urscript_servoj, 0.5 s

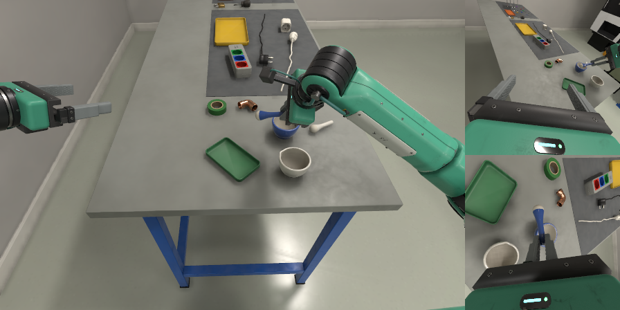R joints 55 39 -48 117 -134 95 -25, 621 -182 977, 54 10 -84, 84 -18 52, 12. L joints 27 45 -4 128 -114 70 5, 575 246 1083, 70 -57 -42, -61 -79 4, 110. Torso joints 602. Camera 133 -6 1391, 66 -6 -75, -9 -100 0
servoj([0.9581, 0.6873, -0.8299, 2.0405, -2.3316, 1.6493, -0.4419]) # right
rq_move(228) # right
servoj([0.4657, 0.7846, -0.0776, 2.2402, -1.9946, 1.2202, 0.0951]) # left
rq_move(0) # left
set_torso([0.602])

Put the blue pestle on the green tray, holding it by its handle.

servoj([0.7649, 0.5199, -0.7468, 2.1266, -2.3875, 1.6326, 0.1258]) # right
rq_move(254) # right
